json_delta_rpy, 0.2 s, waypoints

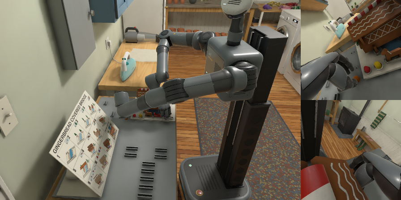R 375 -53 825, -8 -7 -99, -34 94 -4, 19, tips 16 29 124, 25 64 125, 6 65 125, -13 40 66. L 607 -90 830, 0 -8 -100, -5 100 -8, 24, tips 17 -26 124, 25 -67 125, 6 -67 125, -13 -40 66. Base. Camera 578 965 1638, -9 -82 -56, -99 12 -1

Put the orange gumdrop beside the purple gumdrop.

{"right": {"position": {"x": 2.4, "y": 19.9, "z": 40.0}, "rotation": {"roll": -0.2, "pitch": -0.2, "yaw": 0.3}, "grip": 0.20, "thumb": {"thumb_x": 0.1, "thumb_y": 0.3, "thumb_z": 0.1}, "index": {"index_x": 0.0, "index_y": 1.0, "index_z": 0.0}, "middle": {"middle_x": 0.0, "middle_y": -0.6, "middle_z": 0.0}, "ring": {"ring_x": -0.1, "ring_y": 0.0, "ring_z": 0.4}}, "left": {"position": {"x": -0.3, "y": 0.8, "z": -0.9}, "rotation": {"roll": 0.6, "pitch": -0.1, "yaw": 0.1}, "thumb": {"thumb_x": 0.1, "thumb_y": 0.0, "thumb_z": 0.0}, "index": {"index_x": -0.3, "index_y": -0.1, "index_z": 0.0}, "middle": {"middle_x": 0.0, "middle_y": -0.1, "middle_z": 0.0}, "ring": {"ring_x": -0.2, "ring_y": 0.0, "ring_z": 0.1}}, "base": {"forward": 0.0, "left": 0.1, "turn_left": 0.0}}
